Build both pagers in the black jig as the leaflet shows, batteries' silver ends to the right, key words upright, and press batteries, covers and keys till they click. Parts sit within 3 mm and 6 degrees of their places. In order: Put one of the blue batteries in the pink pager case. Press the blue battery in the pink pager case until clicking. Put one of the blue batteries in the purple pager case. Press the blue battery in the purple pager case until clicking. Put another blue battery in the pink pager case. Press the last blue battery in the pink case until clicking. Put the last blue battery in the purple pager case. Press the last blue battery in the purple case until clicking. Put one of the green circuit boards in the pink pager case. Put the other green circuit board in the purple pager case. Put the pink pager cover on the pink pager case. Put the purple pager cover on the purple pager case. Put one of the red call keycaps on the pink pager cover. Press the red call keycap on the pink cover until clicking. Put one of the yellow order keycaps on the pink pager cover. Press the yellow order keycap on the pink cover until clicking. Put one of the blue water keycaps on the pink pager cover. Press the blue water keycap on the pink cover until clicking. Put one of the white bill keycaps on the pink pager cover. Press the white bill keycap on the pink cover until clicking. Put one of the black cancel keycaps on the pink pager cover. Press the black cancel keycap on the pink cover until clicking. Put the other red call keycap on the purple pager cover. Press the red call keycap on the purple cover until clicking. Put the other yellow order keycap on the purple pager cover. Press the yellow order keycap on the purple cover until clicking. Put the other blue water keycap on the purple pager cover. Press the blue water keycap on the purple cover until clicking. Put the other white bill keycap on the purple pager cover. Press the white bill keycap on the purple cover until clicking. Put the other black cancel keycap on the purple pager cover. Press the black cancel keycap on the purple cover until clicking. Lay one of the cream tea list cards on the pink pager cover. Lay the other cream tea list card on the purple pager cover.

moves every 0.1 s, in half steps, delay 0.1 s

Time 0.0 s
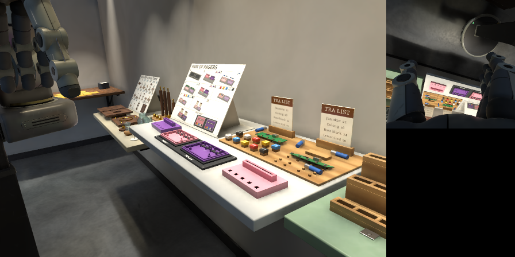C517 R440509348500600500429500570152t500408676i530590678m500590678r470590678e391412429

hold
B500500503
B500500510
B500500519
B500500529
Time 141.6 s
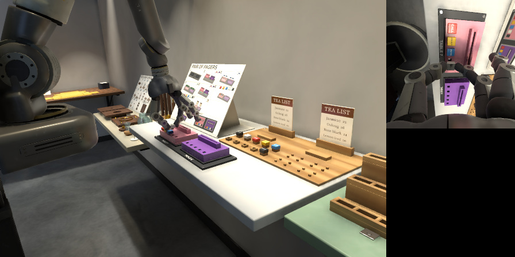C517 R472566481510599506586488549015t500480676i530595676m500519678r470594676e449422414

R502514499
R500504500
hold
hold
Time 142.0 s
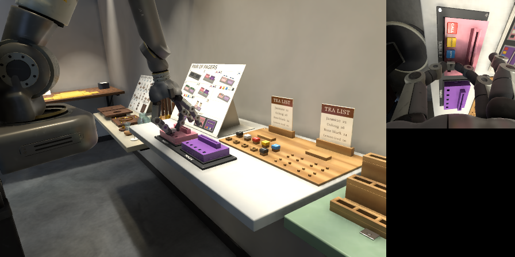C517 R473569481511599506586488549015t500480676i530595676m500519678r470594676e451423417

hold
hold
R498504501
R498510501
R500510500
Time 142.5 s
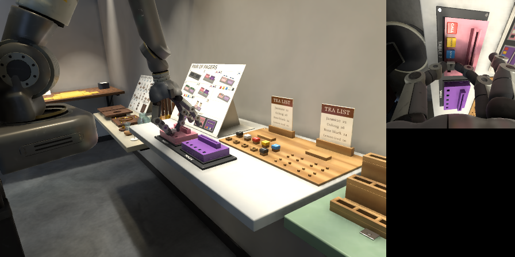C517 R473570481511599507586488549015t500480676i530595676m500519678r470594676e451423417

R500508500
R500506500
hold
R500502500
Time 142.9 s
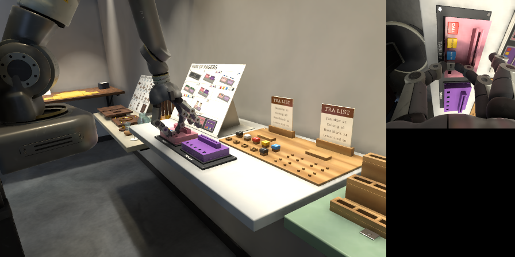C517 R473572481511599506586488549015t500480676i530595676m500519678r470594676e452424418

hold
hold
R500500500500502500500
hold
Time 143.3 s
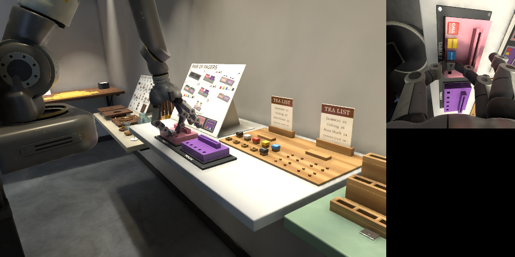C517 R473572481511599506586488549015t500480676i530595676m500519678r470594676e452424418

hold
Rt500505498m500493498
Rt500502499m500497499
Rt500499500m500501500
Rt500498500m500502500
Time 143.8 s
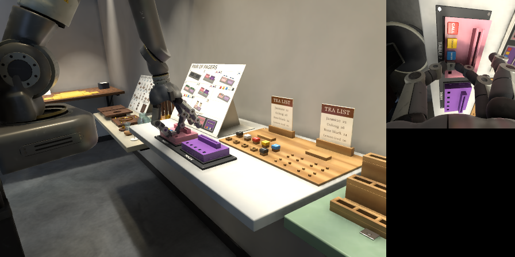C517 R473572481511599506587488548016t500480676i530595676m500519678r470594676e452424418

Rt500496500m500503500
Rt500495500m500504500
Rt500495500i500514493m500504500r500514493
Ri500520489m500502500r500517491
Ri500522486r500521488
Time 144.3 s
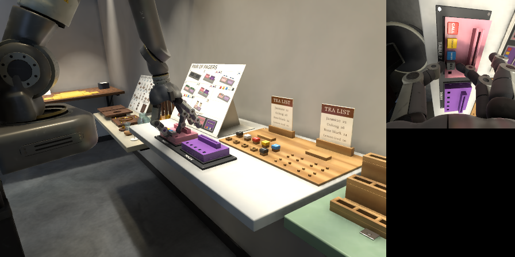C517 R473572481511599506587488548025t500475676i530597675m500524678r470596675e452424418

Ri500516489r500515490
R500496500i500512491r500512491
R500476500r500509493
R504460501i500504497r500507495
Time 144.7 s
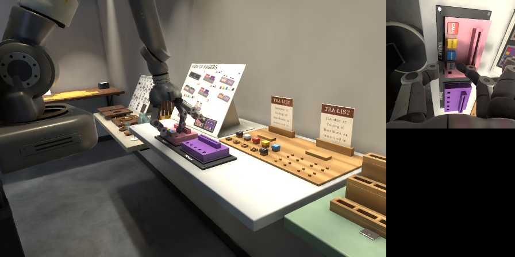C517 R473571481511599506587488548028t500473676i530621660m500524678r470618662e452424418

R520468511504500493500
R535492519508500485500
R526516518505498488500
R508530506i500502498r500501499
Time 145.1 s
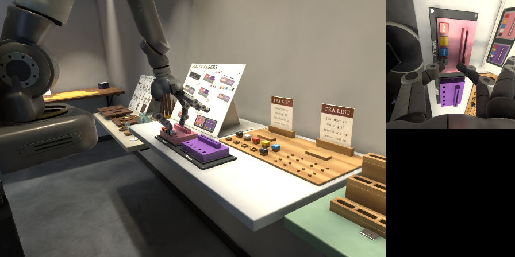C517 R477566483516598509586481548028t500473676i530623659m500524678r470624658e448422417

R502534499
R504540501
R507538502t500495503i500503497r500502498
Rt500492505
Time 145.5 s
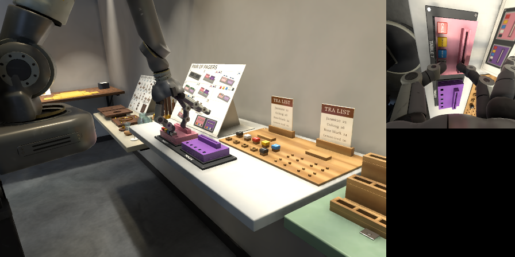C517 R476568484517598509585481549022t500479672i530623659m500524678r470623658e450423419

Rt500489506
R512532507503502495500t500488507
Rt500486508
Rt500485508m500501500
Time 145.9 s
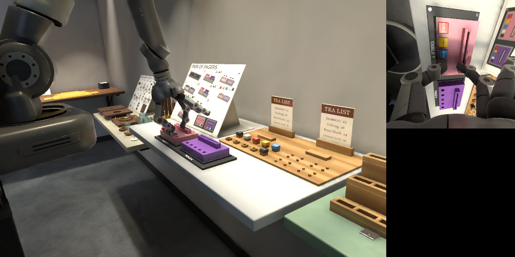C517 R476569483516598509585481549021t500480671i530623659m500524678r470623659e450423419

R512528505t500483508
R512508505t500482508e498500501
R512480505t500482508
R508450500t500484506
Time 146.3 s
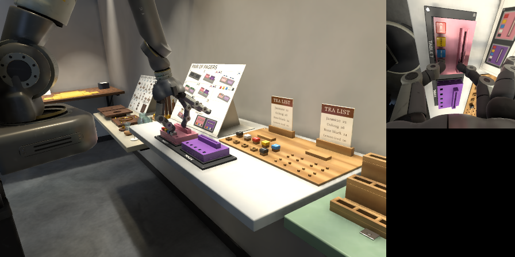C517 R478567484516598509585481548028t500474676i530623659m500525678r470623659e450423418

R508430491t500493502
R534444472t500506497
R566476454500500500500t500510496
R584498445499500502500t500510496
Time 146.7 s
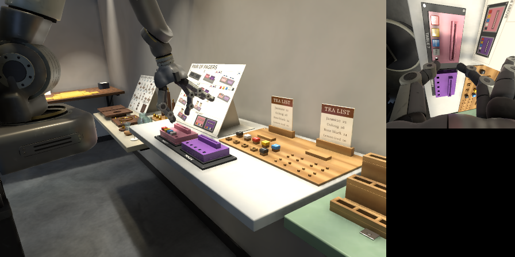C517 R483555480519598510585479548037t500465679i530623659m500525678r470623659e443418410

R585504442499500502500
R583508441499500502500e542514463
R583510441499500502500
R583510441499500502500
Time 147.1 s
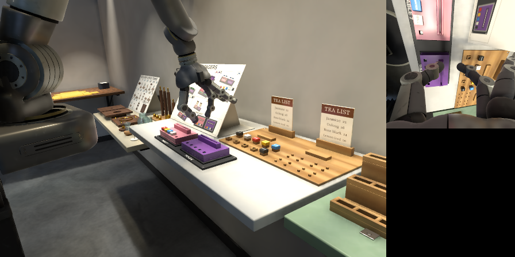C517 R502556468516598509585481549029t500473676i530623659m500525678r470623659e450420403

R584510443499500502500
R584510443499500502500
R583512441497502503500
R583512441e543532467
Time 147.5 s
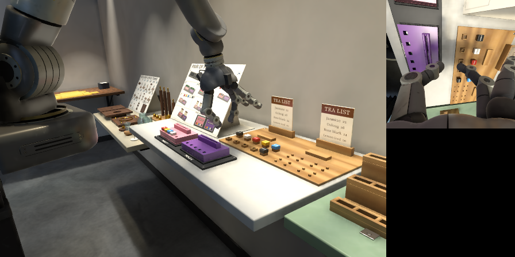C517 R520559455513599508586484549029t500473676i530623659m500525678r470623659e459425395

R580512444499500502500
R576516447
R570522453498500501500
R556532461498500501500
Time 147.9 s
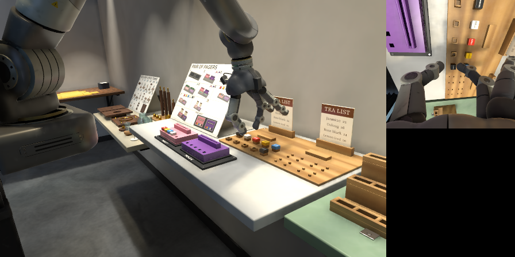C517 R538562443511599507586487549029t500473676i530623659m500525678r470623659e468432388

R541540470498500501500
R524548483
R507550496
R499542502
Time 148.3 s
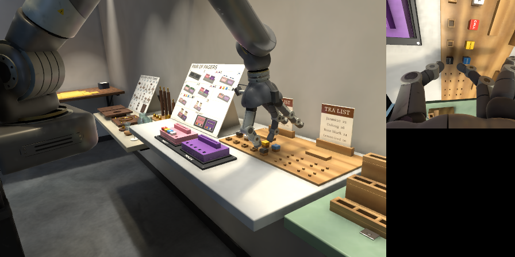C517 R545571437510599506586488549029t500473676i530623659m500525678r470623659e476440386

R498532501
R500518500
hold
hold
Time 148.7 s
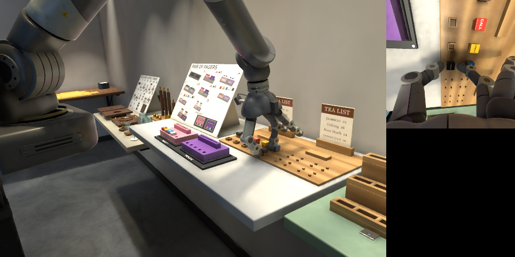C517 R545577437511599506586488549029t500473676i530623659m500525678r470623659e479443388

hold
Rt500505500i500502498m500495500r500502498
hold
Rt500505500m500495500
Rt500505500m500495500
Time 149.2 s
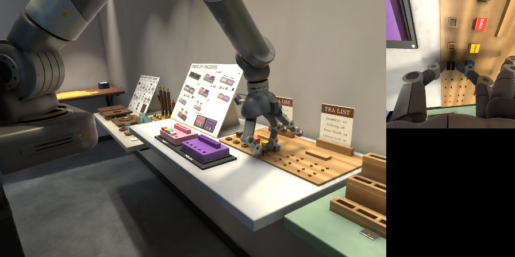C517 R545577437511599506586488549022t500476676i530622660m500521678r470622659e479443388

Rt500505500m500495500
Rt500502500m500499500
Rt500502499i500502498m500496498r500502498
Rt500505497i500499501m500491496r500499501
Rt500506497i500494505m500489495r500494505
